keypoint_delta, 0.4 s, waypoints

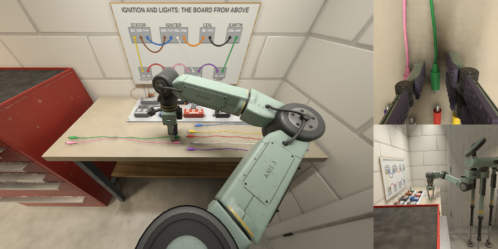R -65 418 384, 0 100 0, 0 0 100, 26. Base. Head 0 43. Camera 441, 0 68 73, 100 0 0

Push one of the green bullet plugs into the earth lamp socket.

R500504500500500525500500474 B500500500
